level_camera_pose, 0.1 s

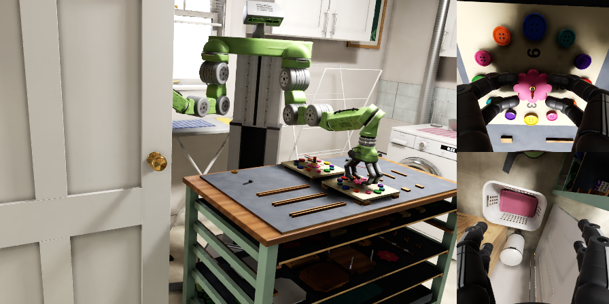R -296 442 1591, 0 100 0, 72 0 -69, 126, tips 18 -74 147, 18 74 147, -18 74 147, -18 -74 147. L 526 477 1357, 0 100 0, -52 0 85, 37, tips 18 27 131, 18 -27 130, -18 -26 130, -18 26 130. Base. Camera 522, 2 27 96, 100 -6 0
R426610648500600500572500431126t500500500i500500500m500500500r500500500 L631619589500600500448500585037t500500500i500500500m500500500r500500500 B500500500

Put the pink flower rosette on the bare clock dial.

L631621590500600500448500585022t500486493i500521489m500520490r500480490
